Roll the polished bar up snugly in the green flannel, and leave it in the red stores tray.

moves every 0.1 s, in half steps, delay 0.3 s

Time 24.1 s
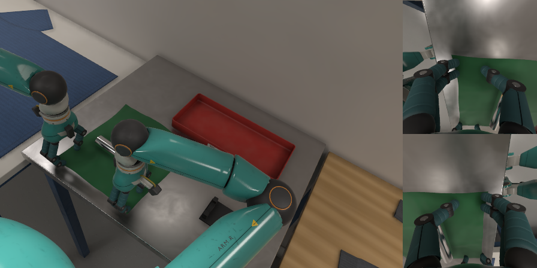C550 R483681341500600500444500417039t500471645i512528647m488527647e553631317 L436682370500600500556500583038t500529645i512473646m488473646e363610382

Lm500498501
Li500498501
R501520502t500503501i500497501m500497501 Lt500496500i500503501m500502501
R502512503t500504501i500496501m500496501 L502504503i500504500m500504500
R503506505t500504500 L504504507t500496500i500505500
R504506507t500505500i500496500m500495500 L505504508t500496500i500505500m500504500
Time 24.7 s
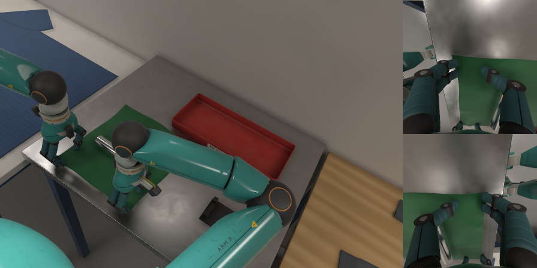C550 R483682341500600500444500417039t500471645i512527646m488527646e553632317 L436682370500600500556500583038t500529645i512474646m488474646e363610382

R504506507t500505500i500495500m500495500 L504502507t500496500i500504500m500504500
R505506508t500505500i500495500m500495500 L503502505t500496501i500504501
R504506507t500505500i500496500m500495500 L504502507t500496500i500504500m500504500
R504506507t500504500i500496500m500495500 L504502507t500496500i500504500
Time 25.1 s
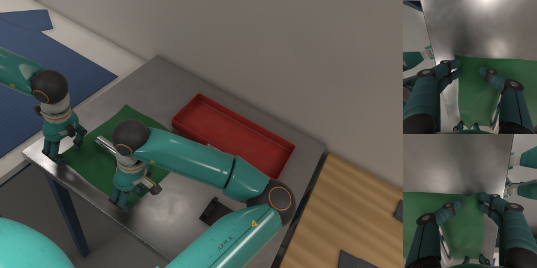C550 R484681342500600500444500417031t500476645i512523647m488523647e553632317 L437682371500600500556500583029t500524645i512478646m488478646e364610382

R504504507t500504500i500496500m500496500 L504504507t500495500i500505500m500504501
R504504507t500504500i500496500m500496500 L504502507
R504504507t500504500i500496500m500496500 L503502505t500496500i500504500m500504500
R504504507t500503501i500496501m500496501 L503504505t500496500i500504500m500504500
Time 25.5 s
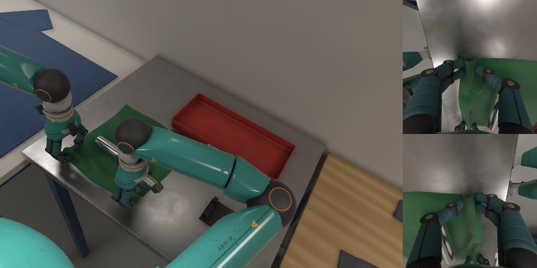C550 R484681343500600500444500417019t500482645i512518646m488517646e553632316 L438682372500600500556500583019t500519645i512483646m488482646e365610382

R504504507t500503501m500496501 L504504507t500496500i500504500m500504500
R504504507t500503501i500496501m500496501 L504502507t500496500i500504500m500504500
R504506507t500504500i500495500m500495500 L503502508t500496501i500504501m500504501
R503506505t500504500i500495500m500495500 Lt500496501i500504501m500504501
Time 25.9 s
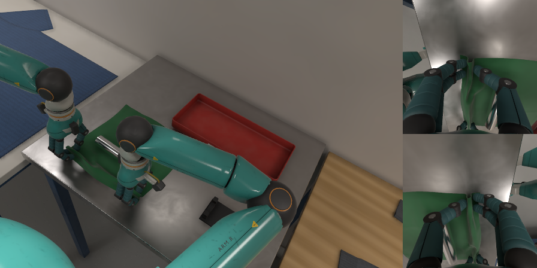C550 R485682344500600500444500417009t500487645i512513646m488512646e553632316 L438682373500600500556500583010t500514645i512488646m488486646e365611382

Rt500504500i500495500m500495500 Lt500496500i500504500m500504500
Rt500504500i500496500m500496500 L500504500t500495500i500506500m500505500
Rt500504500i500496500m500495500 Lt500495500i500506500m500505500
R501506502500500500500t500499500i500495500m500494500 Lt500499500m500505500
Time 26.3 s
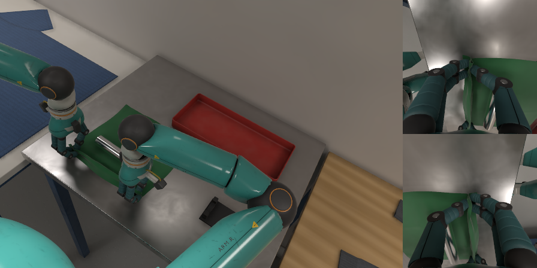C550 R486681345500600500444500417000t500492645i512507646m488507646e553632316 L439682375500600500556500583000t500509646i512492647m488491647e366611383

Ri500494500m500499500 Li500501499m500506500
Rt500505498i500497498m500496498 Lt500494498i500505498m500504499
Rt500510496i500496497m500495497 Lt500490496i500507497m500505497
Rt500510497
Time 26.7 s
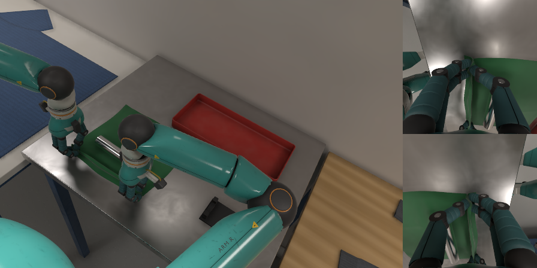C550 R486681345500600500444500417000t500492646i512506647m488505648e554632316 L439681374500600501556499583000t500507647i512495648m488494647e366611383

hold
hold
hold
hold
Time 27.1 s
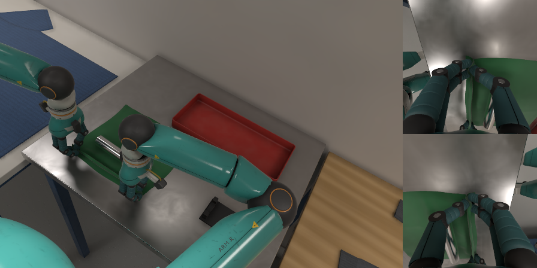C550 R486681346500600500444500417000t500493646i512505647m488505647e554632316 L439682375500600501556499583000t500507646i512495647m488495647e366611383

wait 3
R503490505 L504490507
R507476510 L510476515e505486497
R512464518 L515464523e508480495
R518462527 L519460526
R522468533 L522466531
R522476538 L526474536
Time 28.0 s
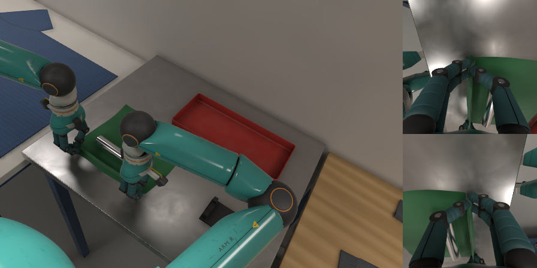C550 R487679347500600500444500417000t500493646i512506647m488505647e553631316 L440679376500600500556500583000t500507646i512495648m488495647e366609382

R522490538 L525488538
R522502533 L523500535
R518514527 L519512528
R513518520 L516518521
